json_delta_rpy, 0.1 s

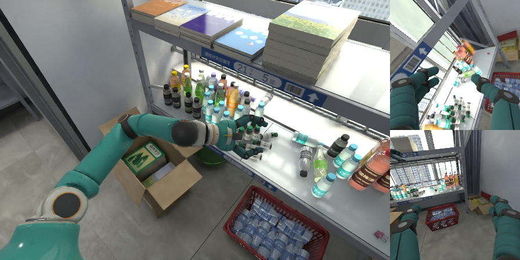R 331 -387 768, 91 41 -7, 40 -91 -8, 126, tips 0 -75 146, 12 74 147, -12 74 147. L 692 282 990, 96 -6 -29, -25 -66 -70, 61, tips 0 39 145, 12 -38 146, -12 -38 147. Base. Camera 413 -69 1477, 15 65 -74, 97 -25 -2

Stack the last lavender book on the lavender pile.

{"left": {"position": {"x": -3.3, "y": -4.4, "z": -10.9}, "rotation": {"roll": 1.5, "pitch": 0.4, "yaw": -2.2}}}
